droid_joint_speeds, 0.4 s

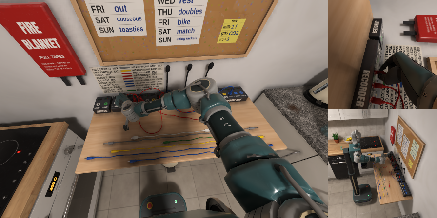R joints 79 5 -115 79 0 -49 50, 653 154 985, 77 -22 -60, 39 91 16, 0, tips 13 37 124, 16 58 126, 6 45 63, -10 43 56, -22 42 51. Torso joints 822. Base. Head -7 52. Camera 127 -10 1537, 62 -7 -78, -12 -99 0

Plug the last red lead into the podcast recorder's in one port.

[0.00, 0.00, 0.00, -0.01, 0.00, 0.01, -0.01, 1.00, -0.005, 0.003, -0.001, 0.000, 0.000, 0.000, 0.000, 0.000, 0.000, 0.000, 0.000, 0.000, 0.000, 0.000, 0.000, 0.000, 0.000, 0.000, 0.000, 0.00, 0.00]
